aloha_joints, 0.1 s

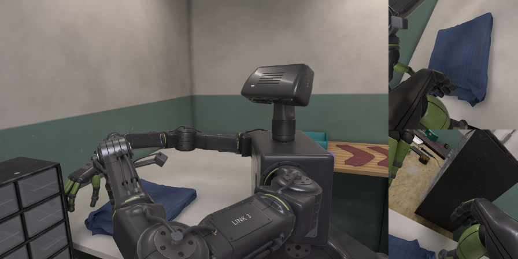R joints 92 12 -83 56 112 -49 -31, 626 71 90, 11 26 -96, 38 88 28, 60, tips 15 9 125, 21 84 125, 4 84 126, -12 85 122, -28 87 109. L joints 96 52 -77 107 105 -73 -12, 442 143 103, -2 7 -100, -36 93 7, 60, tips 15 -10 125, 21 -84 125, 4 -84 125, -12 -85 121, -27 -84 111. Torso joints 221. Base. Camera 173 732 461, 14 -97 -20, -99 -14 -4
[1.668, 0.901, -1.342, 1.867, 1.834, -1.280, -0.216, 0.62, 0.015, -0.010, 0.125, 0.021, -0.084, 0.125, 0.004, -0.084, 0.125, -0.012, -0.085, 0.121, -0.027, -0.084, 0.111, 1.606, 0.209, -1.448, 0.974, 1.962, -0.852, -0.540, 0.62, 0.015, 0.009, 0.125, 0.021, 0.084, 0.125, 0.004, 0.084, 0.126, -0.012, 0.085, 0.122, -0.028, 0.087, 0.109, 0.221, 0.000, 0.000, 0.000]

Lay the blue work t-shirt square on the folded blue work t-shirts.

[1.689, 0.907, -1.354, 1.933, 1.756, -1.248, -0.019, 0.63, 0.015, -0.009, 0.125, 0.021, -0.085, 0.125, 0.004, -0.085, 0.125, -0.012, -0.085, 0.121, -0.028, -0.087, 0.109, 1.618, 0.215, -1.455, 0.978, 1.957, -0.875, -0.528, 0.62, 0.015, 0.009, 0.124, 0.021, 0.084, 0.126, 0.004, 0.085, 0.125, -0.012, 0.085, 0.121, -0.027, 0.087, 0.109, 0.221, 0.000, 0.000, 0.000]
